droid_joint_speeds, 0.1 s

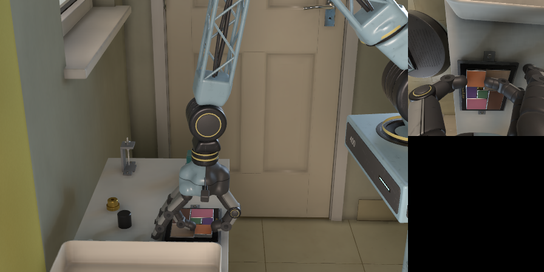R joints 5 35 2 134 -6 9 10, 521 -29 22, 3 0 -100, 99 -13 3, 33, tips 0 -30 158, 30 106 170, 0 27 160, -30 106 171. Torso joints 479. Camera 617 1186 796, -8 -91 -40, -100 9 -1

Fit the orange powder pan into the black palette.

[-0.01, 0.02, -0.01, 0.00, 0.00, -0.02, 0.00, 0.88, 0.000, 0.000, 0.000, 0.000, 0.000, 0.000, 0.000, 0.000, 0.000, 0.000, 0.000, 0.000, 0.000]
